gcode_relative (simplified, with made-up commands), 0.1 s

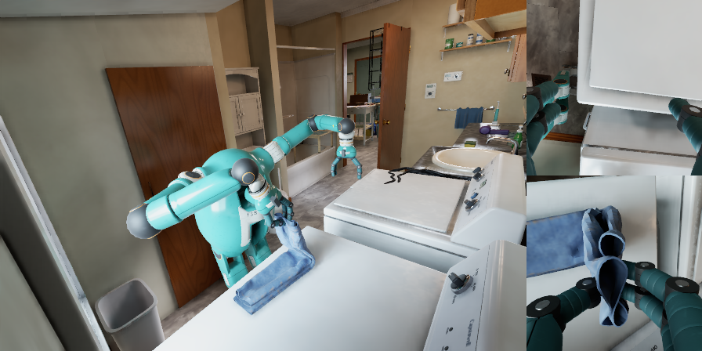R 426 -129 200, 4 51 -86, 6 85 52, 0, tips 0 -9 143, 12 8 145, -12 8 145. L 345 407 165, -1 1 -100, 99 13 0, 106, tips 0 62 146, 12 -61 147, -12 -61 147. Base. Camera 901 -611 598, -71 62 -34, 68 72 -11

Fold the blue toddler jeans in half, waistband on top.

T1 G91 G1 X-0.9 Y-12.7 Z-4.5 A1.4 B-0.1 C0.0 S0.0
T2 G91 G1 X0.0 Y0.0 Z0.0 A0.0 B0.0 C0.0 S105.8
